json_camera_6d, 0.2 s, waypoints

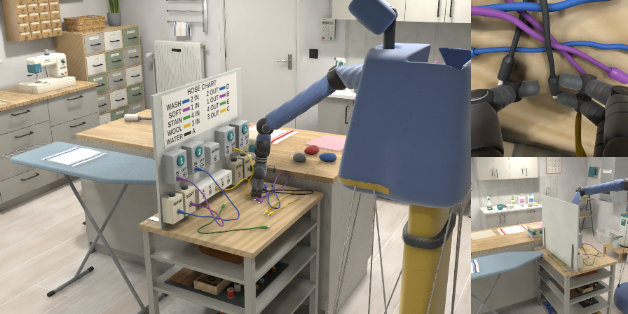R 106 192 2968, -12 95 30, -7 29 -95, 25, tips 0 -25 159, 15 23 159, -15 23 160. Base. Camera 1134, -2 -95 -32
{"arm": {"position": [0.106, 0.192, 2.968], "rotation": [0.991, 0.132, -0.037, -0.074, 0.291, -0.954], "gripper": 0.025, "thumb": [0.000, -0.025, 0.159], "index": [0.015, 0.023, 0.159], "middle": [-0.015, 0.023, 0.160]}, "base": [0.000, 0.000, 0.000]}

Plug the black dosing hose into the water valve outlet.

{"arm": {"position": [0.113, 0.193, 2.966], "rotation": [0.993, 0.118, 0.003, -0.032, 0.298, -0.954], "gripper": 0.025, "thumb": [0.000, -0.024, 0.159], "index": [0.015, 0.024, 0.161], "middle": [-0.015, 0.023, 0.160]}, "base": [0.000, 0.000, 0.000]}
